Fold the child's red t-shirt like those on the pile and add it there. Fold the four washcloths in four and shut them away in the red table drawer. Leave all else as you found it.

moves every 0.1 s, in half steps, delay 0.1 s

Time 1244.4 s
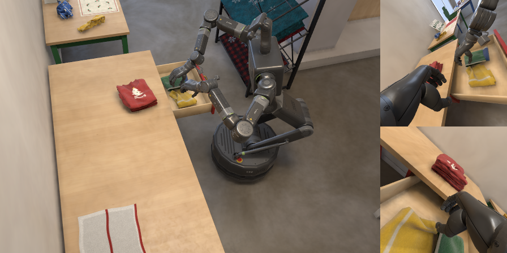C552 R499903652481598492411479459035t515523624i521571625m504574625r487571622l473574609e552832738 L517866601485598514572521433039t515480624i521426625m504426625r487425622l472423609e583844514

R504546502t500497501i500501500m500498500e497530495
R504546502e498530492
R504542502e499528494
R505540501t500499500e500530496
R504538502e500528496
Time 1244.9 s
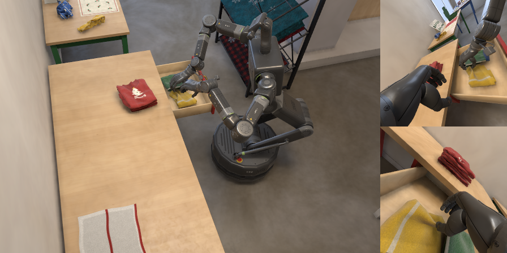C552 R500915653481598491411479459033t515523625i521571625m504571625r487571622l473574609e551841737 L517866601485598514572521433039t515480624i521426625m504426625r487425622l472423609e583844514

R504536502
R501526502
R503518501
hold
R503502501
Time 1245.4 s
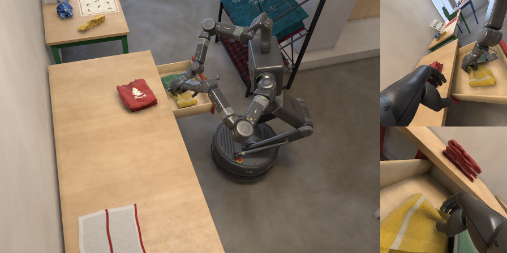C552 R500923653481598492411479459033t515523624i521571625m504571625r487571622l473574609e551847736 L517866601485598514572521433039t515480624i521426625m504426625r487425622l472423609e583844514

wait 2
Rt500501500r500498500l500497500
Rt500507499i500497500m500499500
Rt500502500i500498500m500498500l500499500
Rt500505499i500498500l499499500
Rt501509498i500495499m500497499r500497500l499497500
